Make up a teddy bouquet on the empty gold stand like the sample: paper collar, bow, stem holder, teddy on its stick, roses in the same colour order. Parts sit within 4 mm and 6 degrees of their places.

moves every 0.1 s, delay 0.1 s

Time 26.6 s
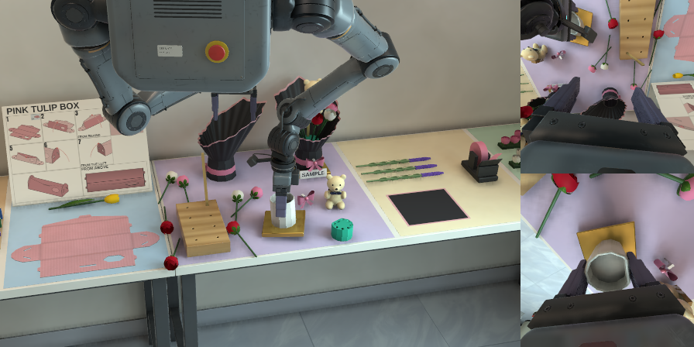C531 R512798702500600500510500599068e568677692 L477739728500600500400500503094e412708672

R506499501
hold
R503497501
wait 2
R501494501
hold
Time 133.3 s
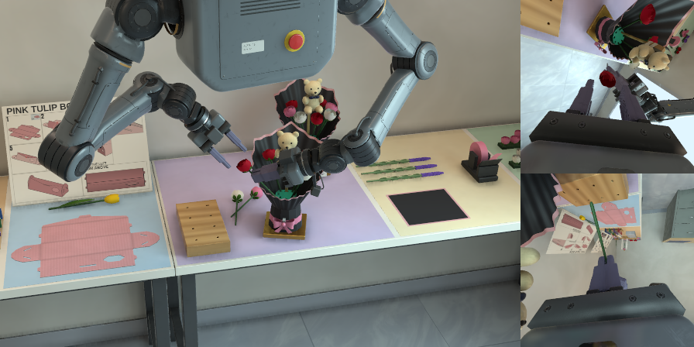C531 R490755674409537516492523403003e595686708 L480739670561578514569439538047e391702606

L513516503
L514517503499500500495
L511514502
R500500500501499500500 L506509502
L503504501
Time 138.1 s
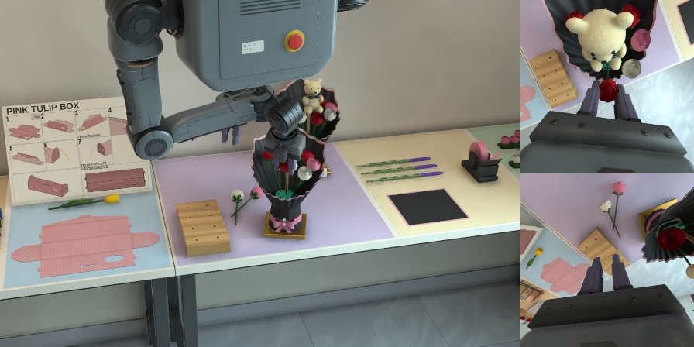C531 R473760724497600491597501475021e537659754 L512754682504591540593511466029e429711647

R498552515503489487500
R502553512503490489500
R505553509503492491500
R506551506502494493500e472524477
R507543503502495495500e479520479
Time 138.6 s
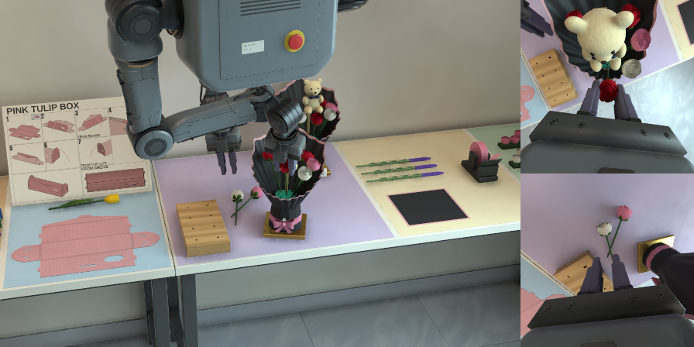C531 R474789729518598496598481492021e516672743 L512754682504591540593510466029e429711647

R506533503
R505522502501499499500
R503511501
R500504500
hold
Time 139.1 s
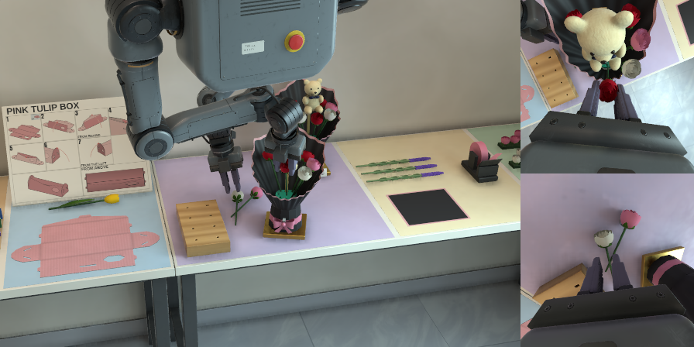C531 R476800730521598498598479495021e512678737 L512754682504591540593510466029e429711647

hold
R500500500
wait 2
R501505500500499500500 L499503502500499501500
R502510499500498500500 L498506505
R503515499 L499509507499499500500
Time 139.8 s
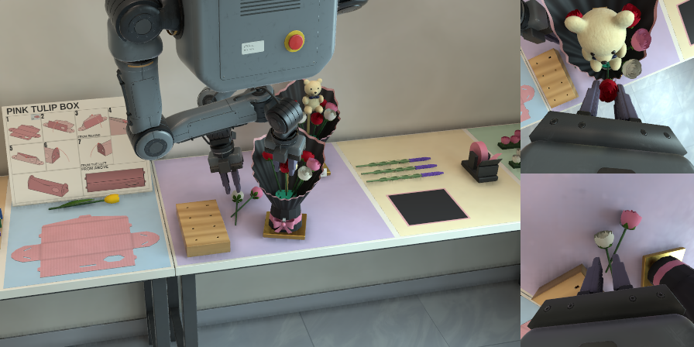C531 R477802730521598499598479495021e511679736 L511755682503591540594511467029e429711649

R503517500 L501512507
R504517500 L501514507500500500500
R503516500 L501513507
R503512500 L500509505
R501507500 L500506502
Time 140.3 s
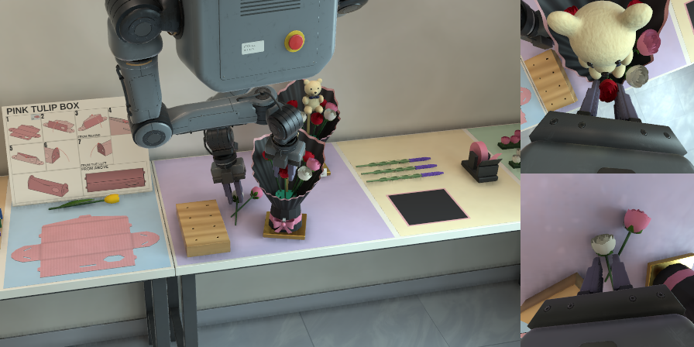C531 R478810730521598499598479496021e510685731 L512761686503592540594511467029e428707659

R500503500
R500501500 L500500501
hold
R501500500500500500479 L500500500
hold
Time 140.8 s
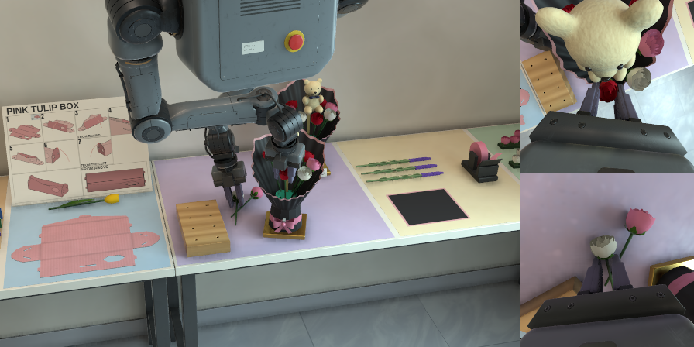C531 R479812730521598499598479496021e510685730 L512762686503592540594511467029e428707660

hold
hold
hold
hold
hold
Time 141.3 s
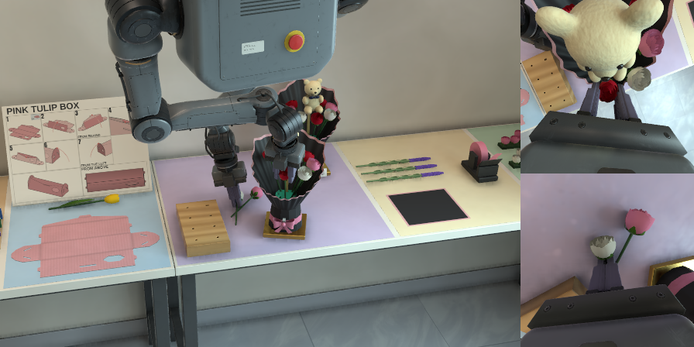C531 R479812730521598499598479496003e510685730 L512762686503592540594511467029e428707660

hold
L500500500500500500510
L500500500500500500509
hold
hold
L500497499
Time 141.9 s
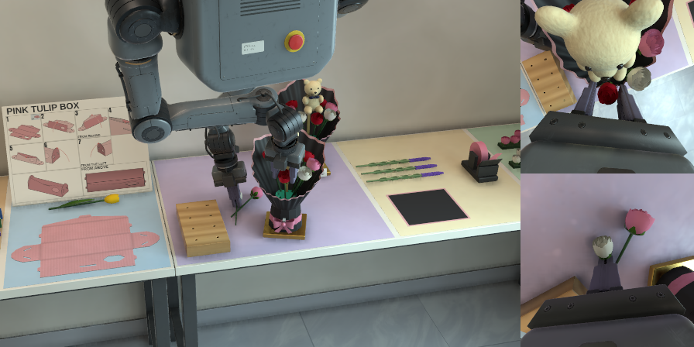C531 R479812730521598499598479496002e510685730 L512762686503592540594511467038e428707660

L500492496
L498486492499497497500
L496480489498493493500
R499500500 L491480488497488488510
L487484487496481482500
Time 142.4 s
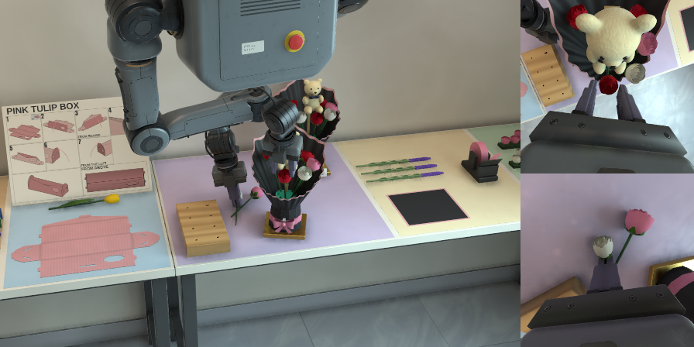C531 R479812730521598499598479496002e510685730 L510754682509592537597500477038e424711648

L483489488494477477500
L480493489492477476500
R499496500 L478496491490478477500
R498490500 L479499491489481479500
R494482499500497502500 L478501491489482480500
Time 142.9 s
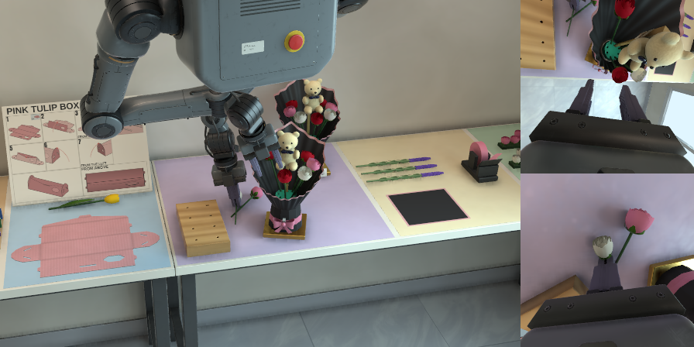C531 R478810730521598499598479496002e510684732 L499750676533589531589459521048e394698659

R488473496499494504500 L477502491488482481500
R481467490498488507500 L473503491485481480500
R474465482498480511500 L469505489482480478500
R474467474500475514500 L466505488480479477500
R481471466501472515500 L465505488477479477500
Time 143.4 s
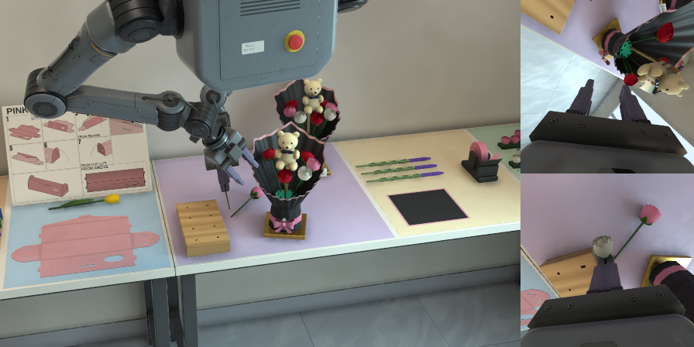C531 R467792722504600502597496525002e515672743 L483752671557579522552445565048e367683644

R492477459503470514500 L465505488475480477500
R502483454505471512500e509496505 L466504488474481479500e477472469
R510486451507472511500 L470502488475484482500
R516488451510473510500 L475501491479487485500
R517487452513473509500 L483501494484491490500
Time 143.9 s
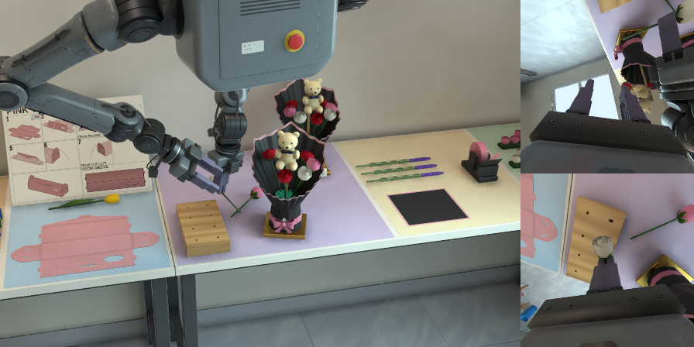C531 R468782697478597509568509573002e517669745 L465754665577562512507473596048e355669627

R517485451516473508500e472505486 L491500496491496494500
R516481454519474507500e466511477 L497500499497499497500
R513477456521474506500e474523471
R509475461521476506500e494533471
R505477469519480505500e511536476 L501500500500500500500
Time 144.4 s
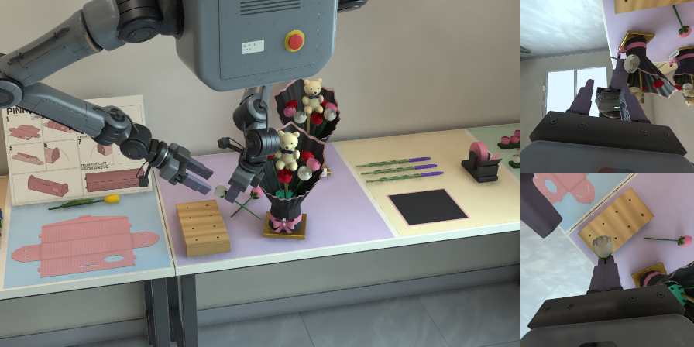C531 R476771672457587525523483596002e505679733 L463754664580559510502481598048e354668626

R503483479514486503500e514528482
R501490489508493502500e508516489 L500500500
R499495496504497501500e503507495
Re501502498
hold
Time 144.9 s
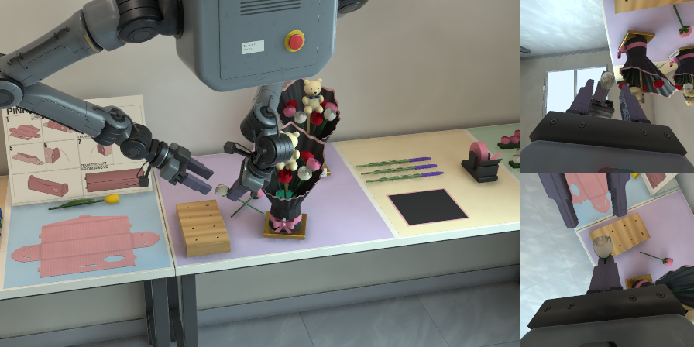C531 R476765666451581531510470595002e510687728 L463754664580559510502481598048e354668626

hold
hold
L506503501
L512508501
L516511502
L516512503500499501495
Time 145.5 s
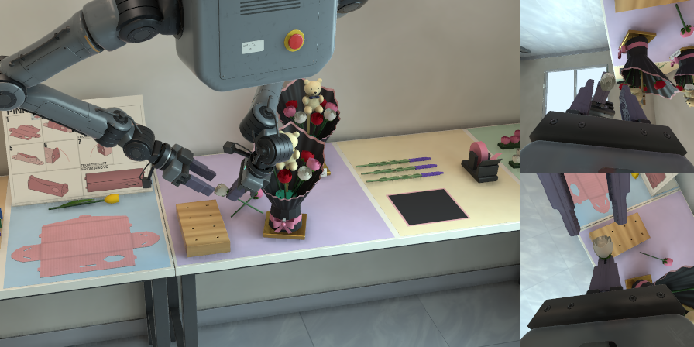C531 R476765666451581531510470595002e510687728 L466756664580559510502481598048e357672628

L512509502
L508506501500500500500
hold
R500500500
L500500500500500500495
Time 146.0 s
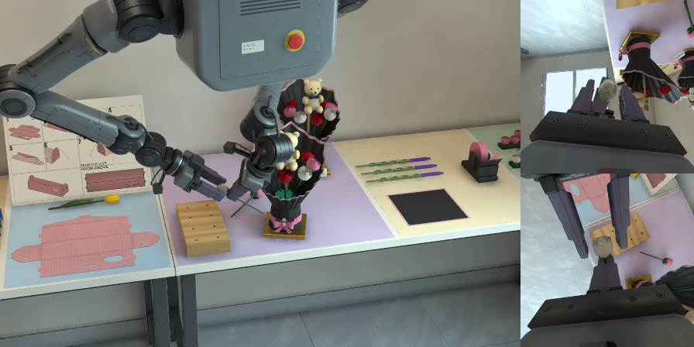C531 R476765666451581531510470595002e510687728 L471760665580559510502481598043e359676630

hold
L500500500500500500495
hold
L500500500500500500495
L500500500
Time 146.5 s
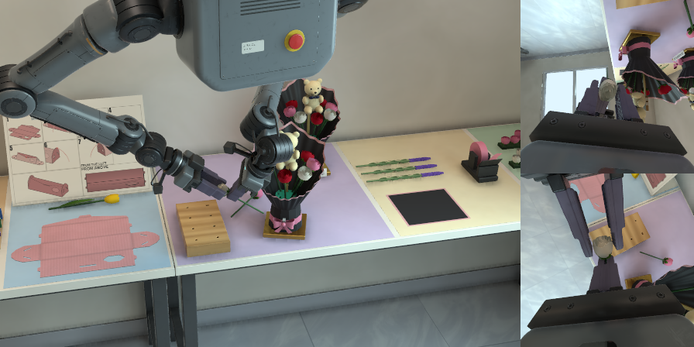C531 R477765666451581531510470595002e510687728 L471760665580559510502481598028e359676630

hold
hold
hold
R500500500500500500516
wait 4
L500500500500500500497
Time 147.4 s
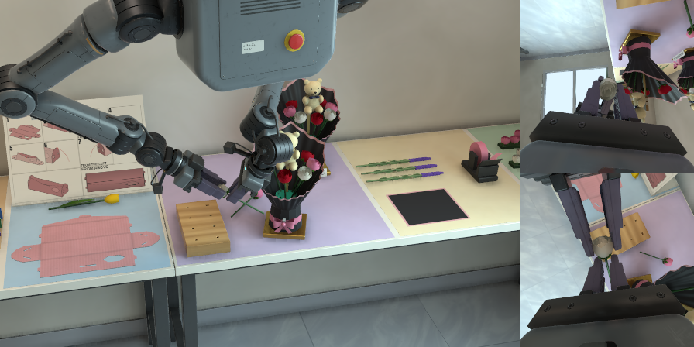C531 R477765666451581531510470595018e510687728 L471760665580559510502481598029e359676630

hold
hold
R502498499 L499498500
R505494497499500500500 L496495501500499502500
R511489491498500498500 L495490503500498504500
R517485485497500494500 L496484507499496507500
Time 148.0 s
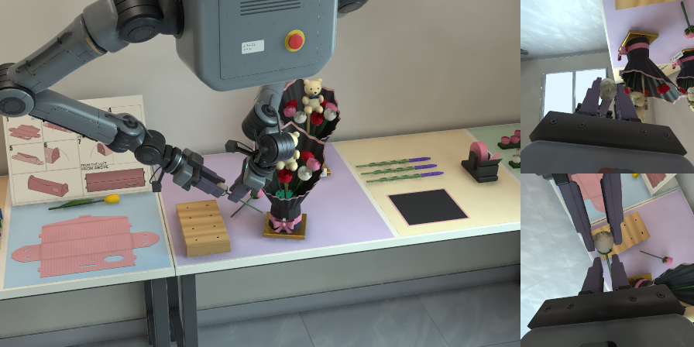C531 R479763664452582530510471595018e514689728 L470758665578562511501481598028e358674629

R524485478494500490500 L503480511498494511500
R529489471491500486500 L512479516498493513500
R531496467490500483500 L521479520499493514500e511512534
R530502465489500483500 L527481522499492514500e521518549
R527506467490500484500 L530485523499492513500
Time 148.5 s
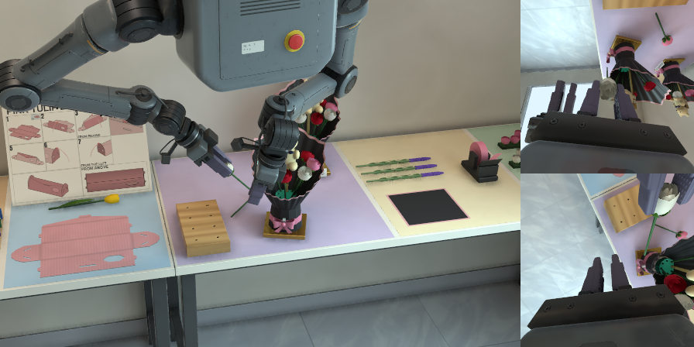C531 R494759648477596515505486599018e554705712 L478746674559579519492483598028e362678643

R525507469491499485500 L530490523499493513500
R522506472492499487500 L529495522499493513500
R518504477493500490500 L526500521499493512500
R512502484495500494500 L522507519500493510500
R506501491498500497500 L518515515500494508500
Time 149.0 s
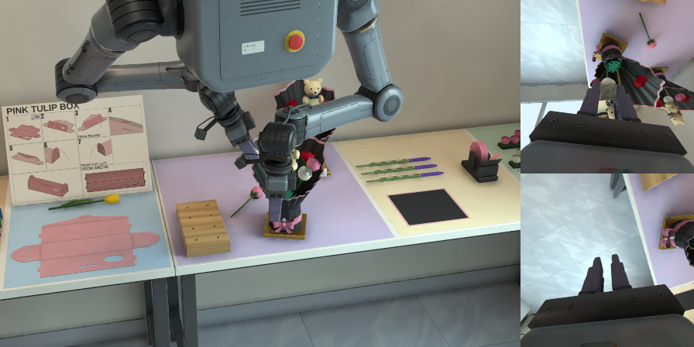C531 R505761634499600501502499600018e573707690 L493745686538589525483481597028e390687672

R502501496499500499500 L514519511500496506500
R500500499 L509519508500498503500
R500500501500500500500 L506515505
R499500500 L503509502
L501504501500500500500e501498502
